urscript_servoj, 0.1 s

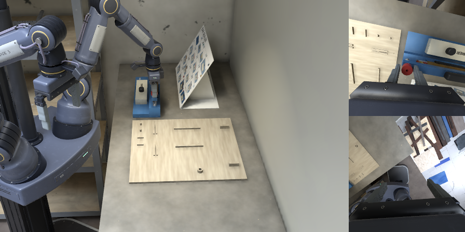R joints -19 8 3 64 -21 114 14, 380 -230 520, 0 0 -100, 0 -100 0, 110. L joints 33 12 -32 111 -4 41 155, 224 529 133, 0 0 -100, -58 81 0, 36. Torso joints 596. Base. Camera 1055 -919 1138, -37 74 -56, 89 45 0
servoj([-0.3324, 0.1360, 0.0516, 1.1249, -0.3634, 1.9920, 0.2528]) # right
rq_move(0) # right
servoj([0.5723, 0.2157, -0.5512, 1.9341, -0.0647, 0.7090, 2.7088]) # left
rq_move(171) # left
set_torso([0.596])
set_base([0.000, 0.000, 0.0000])

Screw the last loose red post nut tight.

servoj([0.5344, 0.2210, -0.5946, 1.9328, -0.0482, 0.7102, 2.9134]) # left
rq_move(218) # left
set_base([0.000, 0.000, -0.0002])
